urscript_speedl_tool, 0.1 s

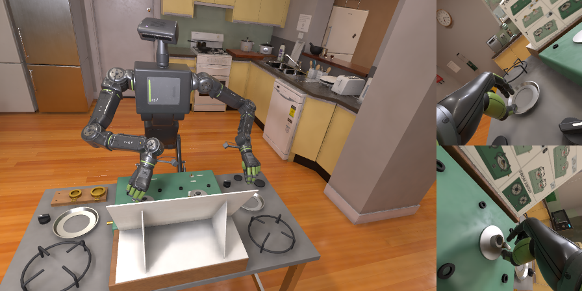R -253 711 743, -36 93 -9, 9 -7 -99, 11, tips 15 28 124, 15 65 126, 7 44 74, -10 40 66, -21 39 60. L 228 720 941, 12 90 -41, -24 43 87, 21, tips 15 -29 125, 23 -65 126, 6 -65 125, -10 -40 66, -21 -39 60. Camera 799, 5 50 87, 99 -11 0

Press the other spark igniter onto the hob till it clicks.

speedl(in_tool([0.011, 0.000, 0.007, 0.01, -0.58, -0.08]), a=5) # right
rq_move(227) # right
set_thumb([0.000, 0.000, 0.000]) # right
set_index([0.000, 0.000, 0.000]) # right
set_middle([0.000, 0.000, 0.000]) # right
set_ring([0.000, 0.000, 0.000]) # right
set_little([0.000, 0.000, 0.000]) # right
speedl(in_tool([0.000, 0.000, 0.000, 0.00, 0.00, 0.00]), a=5) # left
rq_move(198) # left
set_thumb([0.000, 0.000, 0.000]) # left
set_index([0.000, 0.000, 0.000]) # left
set_middle([0.000, 0.000, 0.000]) # left
set_ring([0.000, 0.000, 0.000]) # left
set_little([0.000, 0.000, 0.000]) # left
